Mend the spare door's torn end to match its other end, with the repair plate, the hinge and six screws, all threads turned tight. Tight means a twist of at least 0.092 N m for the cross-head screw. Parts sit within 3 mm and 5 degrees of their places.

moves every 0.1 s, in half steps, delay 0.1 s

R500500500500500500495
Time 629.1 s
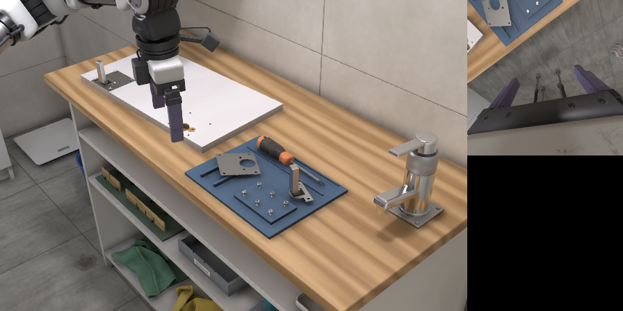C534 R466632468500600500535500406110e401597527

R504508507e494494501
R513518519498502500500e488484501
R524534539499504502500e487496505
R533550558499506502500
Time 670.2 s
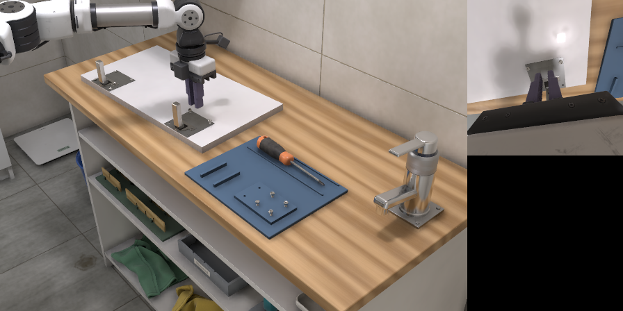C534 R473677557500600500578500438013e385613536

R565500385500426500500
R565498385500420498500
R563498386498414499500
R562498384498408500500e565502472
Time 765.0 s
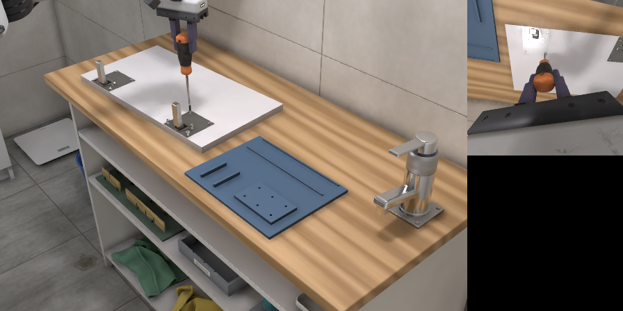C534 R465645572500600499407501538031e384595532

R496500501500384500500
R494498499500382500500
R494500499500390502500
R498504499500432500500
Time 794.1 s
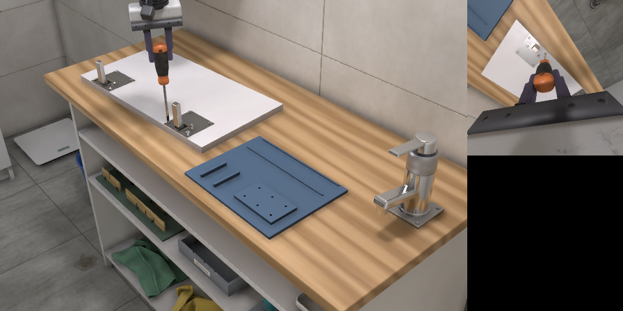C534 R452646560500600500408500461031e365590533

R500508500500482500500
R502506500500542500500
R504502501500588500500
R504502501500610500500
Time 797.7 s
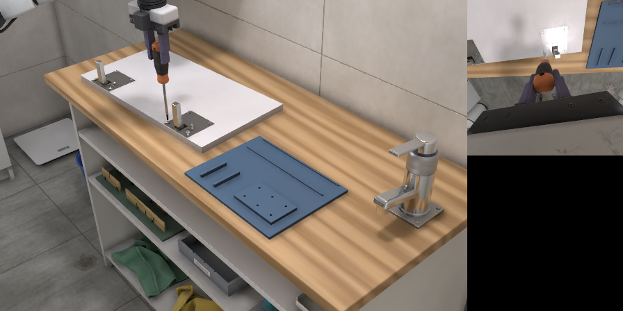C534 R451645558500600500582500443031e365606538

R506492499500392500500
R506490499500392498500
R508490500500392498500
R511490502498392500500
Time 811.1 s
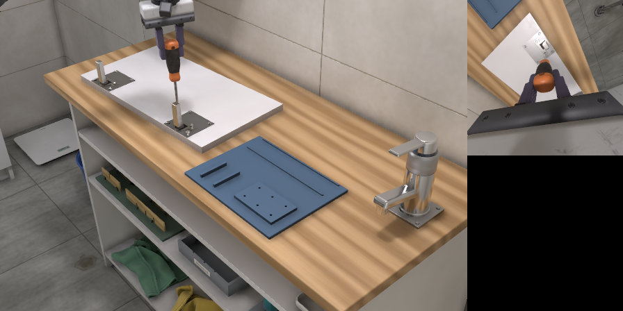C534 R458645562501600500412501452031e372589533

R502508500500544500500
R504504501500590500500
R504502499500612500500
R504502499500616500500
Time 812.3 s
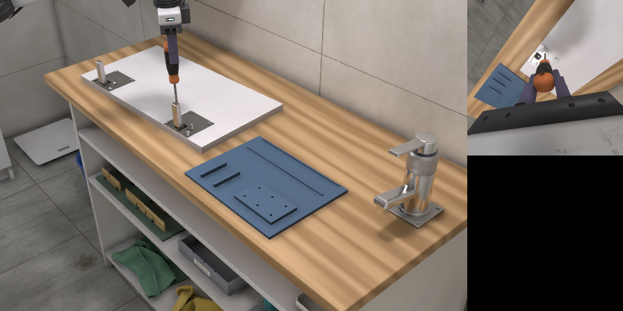C534 R460646560501600500507500600031e373599536

R497502497500614500500
R498502499500614500500
R498502499500616502500
R496502499500616500500
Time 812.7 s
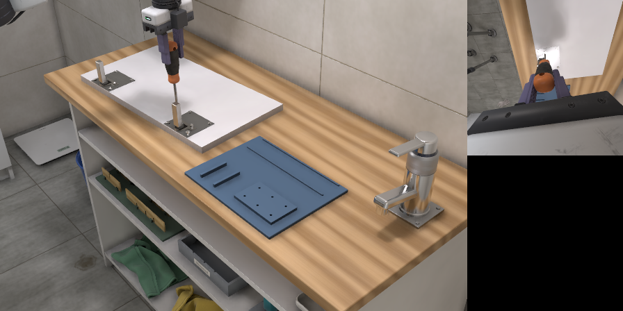C534 R459646560501600500573500568031e372601536

R496502501500616500500
R496502501500616500500
R496502501500616500500
R497502503500616500500
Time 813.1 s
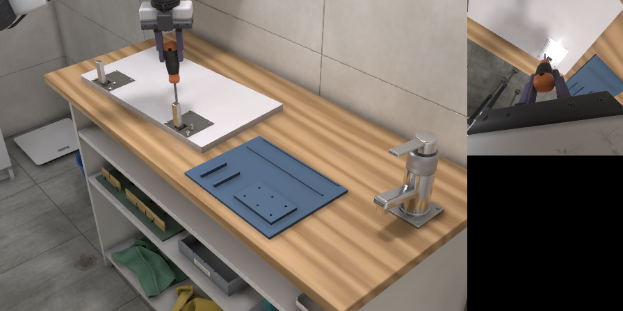C534 R458646560500600499599500488031e372604537

R497502503500616500500
R499502502500608500500
R499502502500568500500
hold
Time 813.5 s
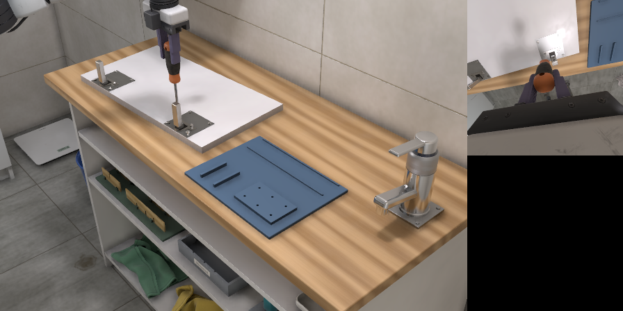C534 R458646560500600500551499414031e372606537

R500502500
hold
hold
R500498500500494500500
R500494500500482500500
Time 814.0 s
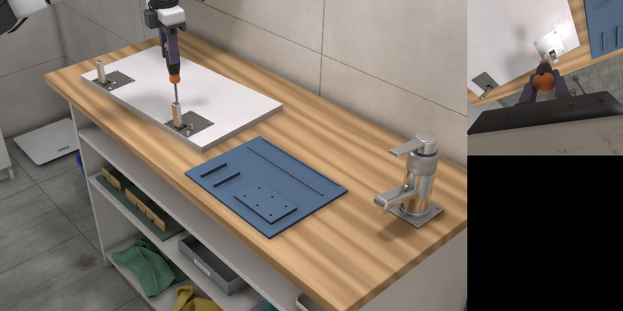C534 R458646560500600499548499412031e372606537

R501492498500444500500
R501494498500406500500
R503498497500388500500
R503500497500384500500
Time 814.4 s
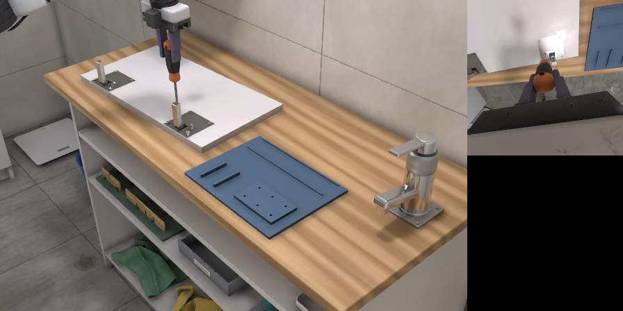C534 R458645560500600500584500446031e372604537

R503500497500384500500
R504498499500384500500
R504498499500384500500
R504500501500384498500
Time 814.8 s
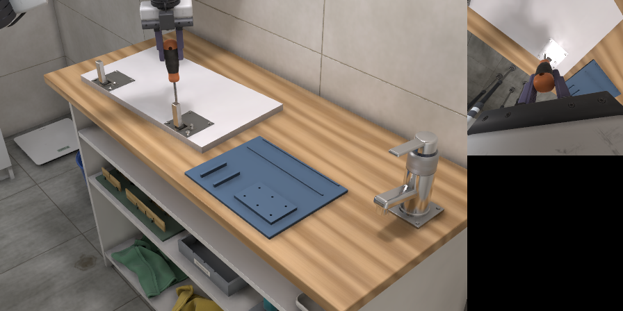C534 R459645560500600500595500530031e373601536

R505500503500384498500
R503500503498384500500
R502498501498384500500
R501498504500384500500
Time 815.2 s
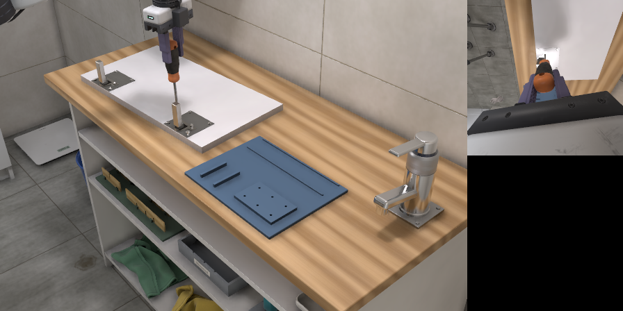C534 R459645560500600499539501592031e373599535

R501500504500384500500
R499500504500382500500
R499500504500382500500
R499498504500384500500
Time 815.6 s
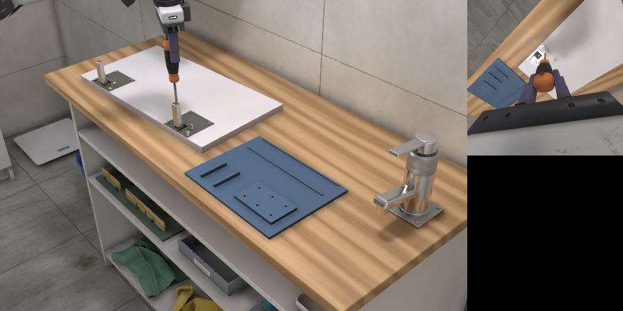C534 R460645561500600499464501593031e373596535

R497498503500384500500e500490498
R497498503500384500500
R497500503500384500500
R496500501500384500500
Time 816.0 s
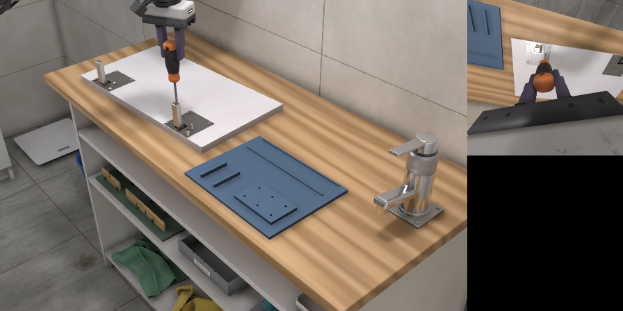C534 R459645561501600500406501533031e373594534

R496500499498384500500
R496500499498392500500
R498504500500432500500
R500508500500484502500
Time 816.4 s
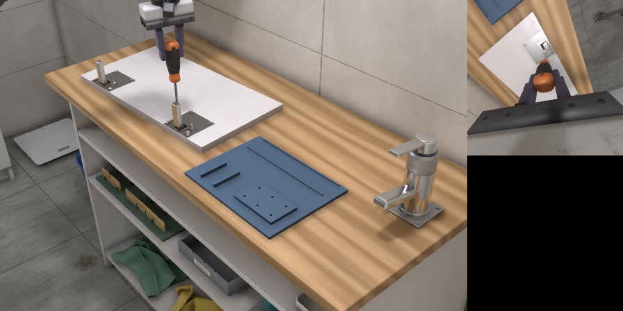C534 R458645562501600499413500451031e372590533

R502506500500546500500
R502504500500594500500
R504502499500614500500
R504502499500620500500
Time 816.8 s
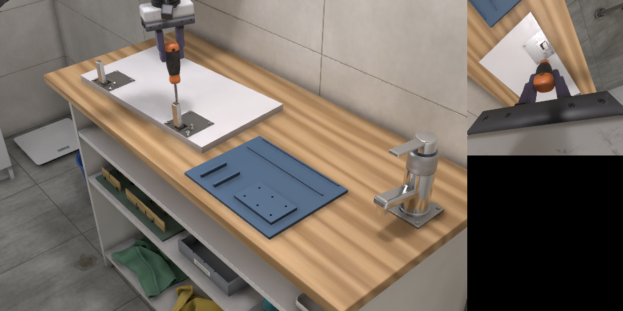C534 R459646562501600500401501484031e373592534

R504502499500620500500
R503502497500620500500
R501502498500620500500
R501502496500620500500
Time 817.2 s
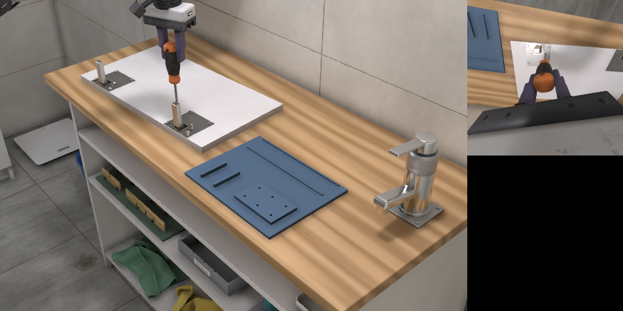C534 R460646561501600500426500567031e373596535

R501502496500618500500
R499502496500618500500
R499502496500620500500
R497502497500620500500
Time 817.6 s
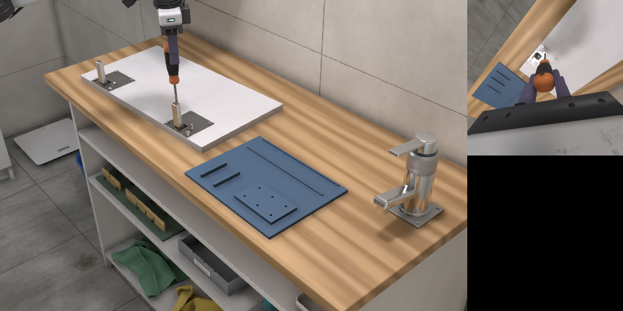C534 R460646560501600500506500600031e373599536

R497502497500620502500
R498502499500618502500
R496502499500618500500
R496502499500620500500
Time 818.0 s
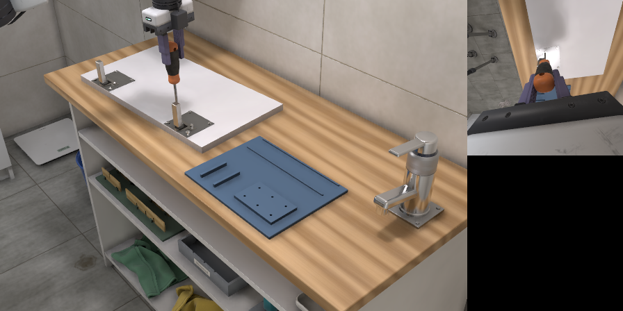C534 R459646560500600500574500567031e373601536

R496502499500620500500
R496502501500618500500
R497502503500618500500
R497502503500620500500
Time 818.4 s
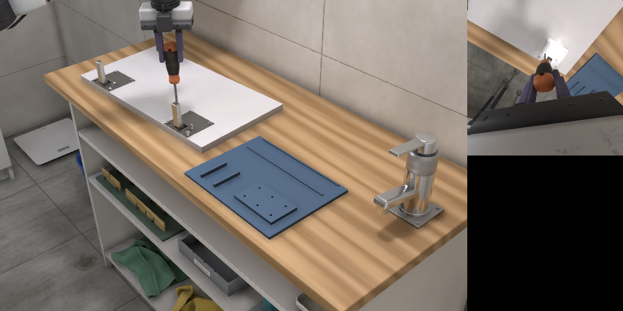C534 R458646560500600499597499474031e372604537

R497502503502620500500
R499502502502612500500
R499502502500570500500
R500502502
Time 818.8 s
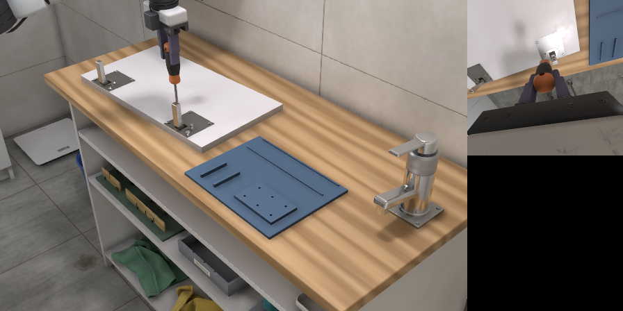C534 R458646560500600500546500411031e372606537

R500502500500504500500
hold
hold
R500498500500494500500
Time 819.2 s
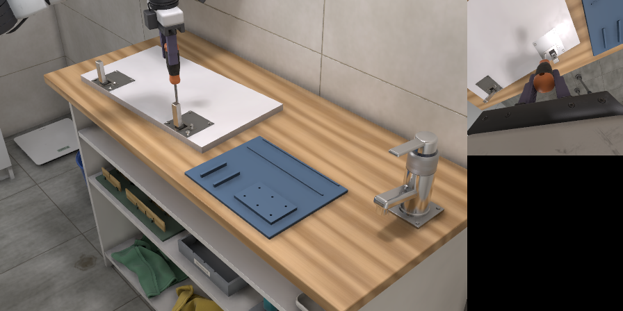C534 R457646560500600500542500409031e372606537

R500492500500482500500
R502492500500446500500
R501496498500410500500
R501498498500394500500
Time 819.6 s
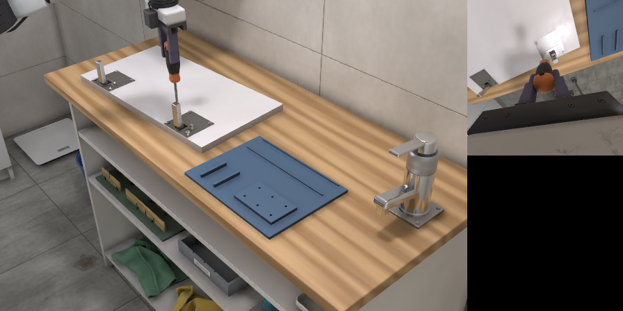C534 R458645560500600500558500419031e372605537

R501498498498390500500
R503498497498390500500
R503500497500390500500
R504500499500390500500
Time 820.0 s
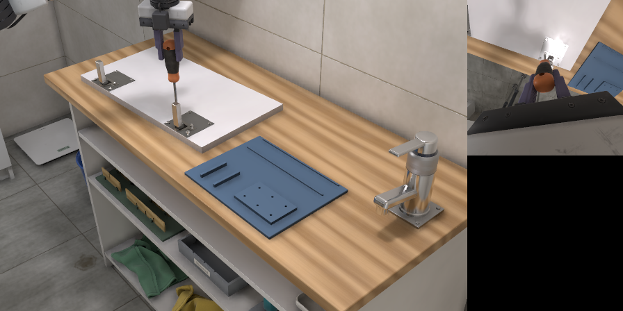C534 R458645560500600499600500496031e372602536

R504500499500398500500
R504504499500436500500
R502508500500484500500
R498508500500538498500
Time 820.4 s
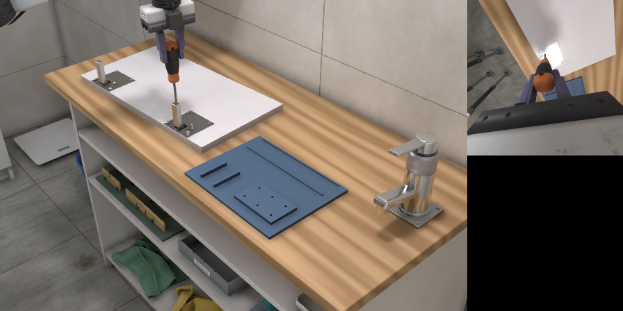C534 R459646559500600500585500552031e373601536

R496504501500580500500
R496502501500598500500
R496502501500602500500
R496502501500602500500
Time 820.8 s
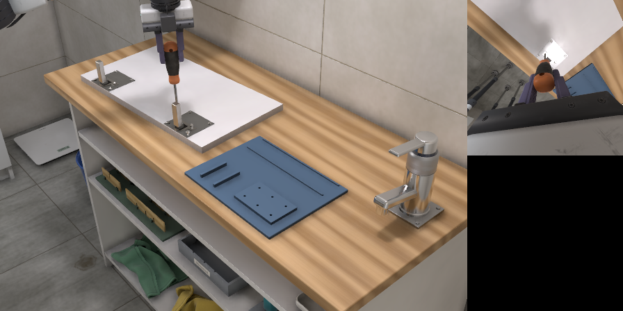C534 R458646560501600499600499498031e372603537

R497502503500596500500
R499502502500572500500
R499502502500546500500
R500502500500522500500
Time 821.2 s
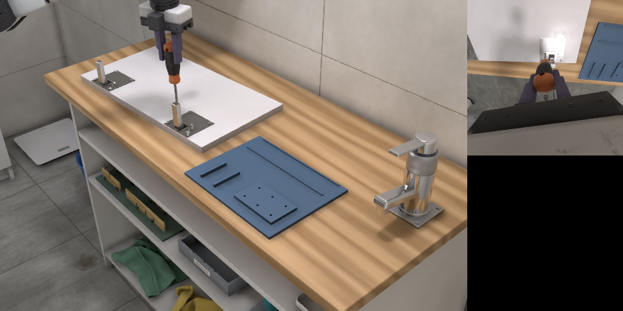C534 R458646560501600499583499444031e372605537

R500502500
hold
hold
R500502500500512500500
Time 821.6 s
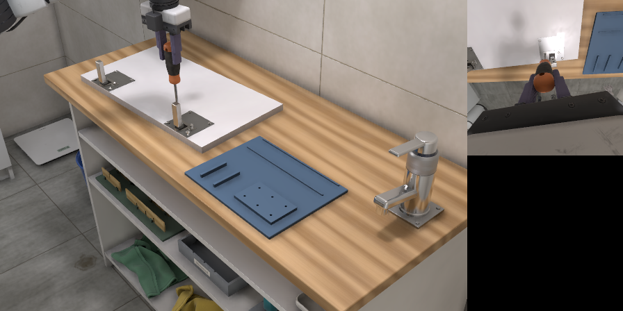C534 R458646560501600499577499436031e372605537

R500502500500520500500
R500502500500516500500
hold
hold
